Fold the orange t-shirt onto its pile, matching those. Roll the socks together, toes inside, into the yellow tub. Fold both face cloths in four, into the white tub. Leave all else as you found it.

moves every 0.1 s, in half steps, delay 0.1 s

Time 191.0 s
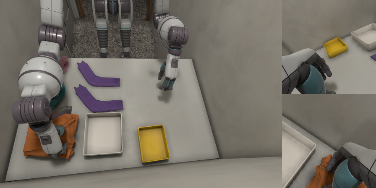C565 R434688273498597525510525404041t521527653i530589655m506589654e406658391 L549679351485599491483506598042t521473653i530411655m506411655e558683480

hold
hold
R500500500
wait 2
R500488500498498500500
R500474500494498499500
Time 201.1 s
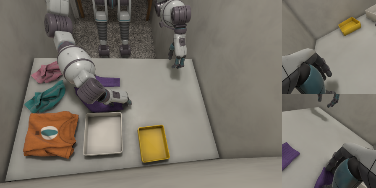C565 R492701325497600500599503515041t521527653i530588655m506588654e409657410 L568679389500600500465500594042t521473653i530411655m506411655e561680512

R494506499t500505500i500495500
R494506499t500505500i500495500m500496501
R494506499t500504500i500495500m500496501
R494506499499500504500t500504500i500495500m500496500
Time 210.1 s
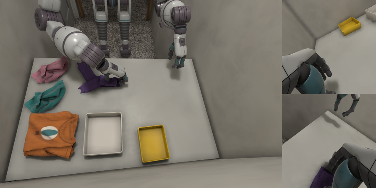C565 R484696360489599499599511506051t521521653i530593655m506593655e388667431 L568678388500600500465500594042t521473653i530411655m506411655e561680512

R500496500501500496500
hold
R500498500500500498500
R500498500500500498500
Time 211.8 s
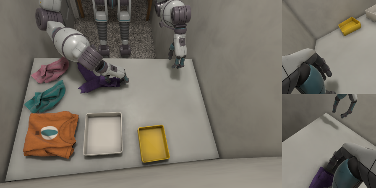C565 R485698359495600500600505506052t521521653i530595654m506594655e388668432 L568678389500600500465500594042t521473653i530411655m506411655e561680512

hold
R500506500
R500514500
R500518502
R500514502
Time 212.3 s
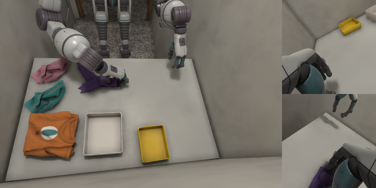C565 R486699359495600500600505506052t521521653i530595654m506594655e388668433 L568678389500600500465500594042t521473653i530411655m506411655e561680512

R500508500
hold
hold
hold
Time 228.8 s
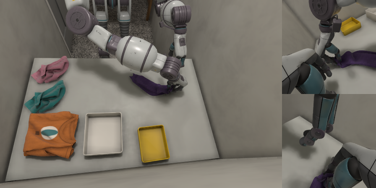C565 R571698354486599499599514506000t520545653i531564655m506562655e449631392 L568678388500600500465500594042t521473653i530411655m506411655e561680512

hold
hold
Ri498483492m501490494e497496495
R500500500500500498500t503518493i498493496m500499497e493490491
Rt502496498i499515501m500512500e489488490
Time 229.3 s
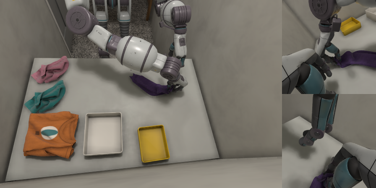C565 R571698354486599499599514506000t520545653i531564654m506562655e449630391 L568678388500600500465500594042t521473653i530411655m506411655e561680512

R498498500501500496500t501482500i499522500m500525500e489488490
R498500502501500496500t501477501m501521500
R498498498499500496500t500484501i500515499m500514499
R500498500501500496500t500494500i500507500m500507499
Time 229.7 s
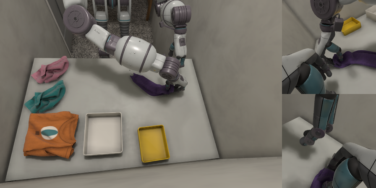C565 R571698354488599499599512506032t521531653i530584655m506584655e447628389 L568678388500600500465500594042t521473653i530411655m506411655e561680512

R500498500501500494500
R500498502501500494500
hold
R498498500501500496500
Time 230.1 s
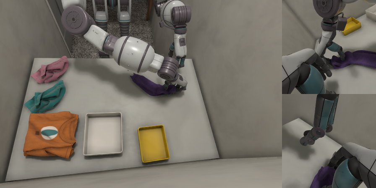C565 R571697354492600500599508506046t521525653i530591655m506591654e445629390 L568679388500600500465500594042t521473653i530411655m506411655e561680512

R498498498501500496500
hold
R500500500500500498500
hold
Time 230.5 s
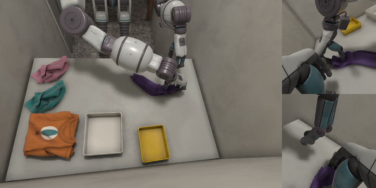C565 R571697354494600500600506506046t521525653i530591655m506591654e444630390 L568678388500600500465500594042t521473653i530411655m506411655e561680512

hold
hold
R496488501498502498500
R491478503499504494500
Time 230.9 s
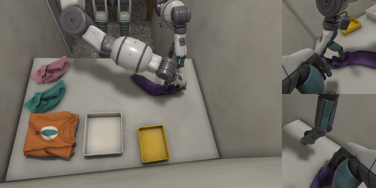C565 R571697354495600500600505506046t521525653i530591655m506591654e443630390 L568678388500600500465500594042t521473653i530411655m506411655e561680512

R485464504500506490500
R481456503502506488500
R479448503502508488500
R479450503502508488500
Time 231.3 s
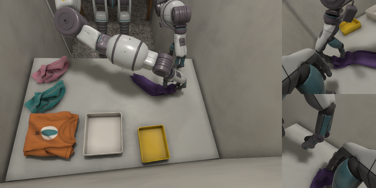C565 R568690354501600500600499502046t521525653i530591655m506591654e436631389 L568679388500600500465500594042t521473653i530411655m506411655e561680512

R483460504500506490500
R488470502501504492500
R494484501501502496500
hold
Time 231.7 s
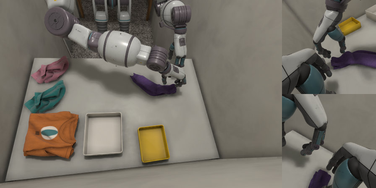C565 R565681355508600499600492498046t521525653i530591655m506591654e427632388 L568678389500600500465500594042t521473653i530411655m506411655e561680512

hold
hold
hold
hold
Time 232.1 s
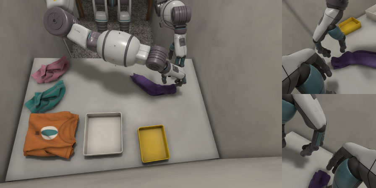C565 R565681355509600500600491497046t521525653i530591655m506591654e427632388 L568678388500600500465500594042t521473653i530411655m506411655e561680512

R490500502500504498500t500504500i500497500m500497500e484498498
R477502507500508498500t500505500i500495500m500496500
R462506510500512500500t500505500i500495500m500496500
R455508513500514500500t500499500i500499500m500501500
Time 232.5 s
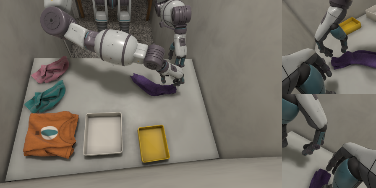C565 R562681356509600499599491494038t522529653i530587655m506588654e424632388 L568678388500600500465500594042t521473653i530411655m506411655e561680512

R445508516500516500500t500505499i500497499m500499500
R438506519500518498500t500499500i500499500
R432508520500520498500t500501500m500500501
R434510518500520500500t500506499i500496499m500498499
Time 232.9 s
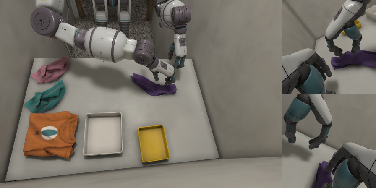C565 R552683359510600498598490484034t522531652i530585654m506587654e411636391 L568678388500600500465500594042t521473653i530411655m506411655e561680512

R441508517500518500500t501513498i500491498m500496499
R451506515500516500500t500498500i500501500m500500501
R460506512500512500500t500499501i500501501m500499501
R470504510500508500500t499493502i500505502m500500501
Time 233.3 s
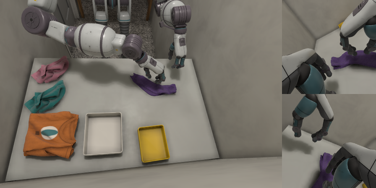C565 R540684362510599497595489471024t522538652i529580653m506585654e398641397 L568678388500600500465500594042t521473653i530411655m506411655e561680512

R483504505500506500500i500503501
hold
Rt500499500
hold
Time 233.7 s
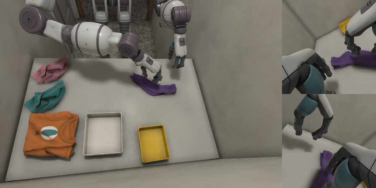C565 R536685364510599496593489466033t521531653i530585655m506585655e394643399 L568678389500600500465500594042t521473653i530411655m506411655e561680512

hold
hold
hold
R498502500
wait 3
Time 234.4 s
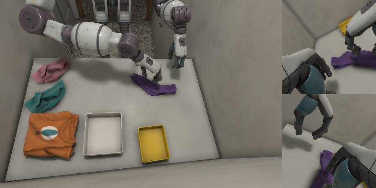C565 R536685363510599496594489466033t521531653i530585655m506585655e394643399 L568678388500600500465500594042t521473653i530411655m506411655e561680512

hold
R502500500e508520515
Re517544535
Re525558548
Re529558551
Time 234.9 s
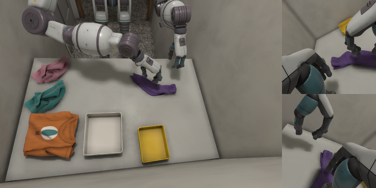C565 R536685363510599497594489466033t521531653i530585655m506585655e396647402 L568679388500600500465500594042t521473653i530411655m506411655e561680512

R500500502e532556553
Re536556554
Re540552555
Re544550555
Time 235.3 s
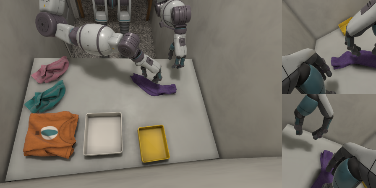C565 R536685363510599497594489466033t521531653i530585655m506585655e402658413 L568678388500600500465500594042t521473653i530411655m506411655e561680512

Re548546556
Re538534544
hold
hold
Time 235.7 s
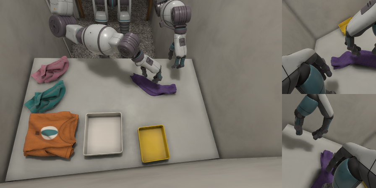C565 R536685364511599497593489466034t521531653i530585655m506585655e410668424 L568679389500600500465500594042t521473653i530411655m506411655e561680512

R500502500
hold
hold
R489504506500502500500
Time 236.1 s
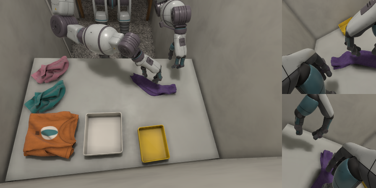C565 R536685363510599496593489466034t521531653i530585655m506585655e411668424 L568678388500600500465500594042t521473653i530411655m506411655e561680512

R476508511500508500500
R461516516500514500500
R454518521500518500500
R446522524500520500500
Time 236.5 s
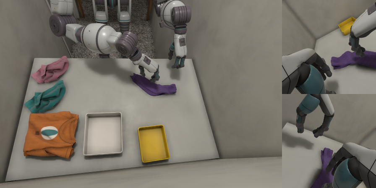C565 R531687365510599496592489461034t521531653i530585655m506585655e407670428 L568679388500600500465500594042t521473653i530411655m506411655e561680512

R440524525500522500500
R441524525500522500500
R448522524500520502500
R461518518500516502500
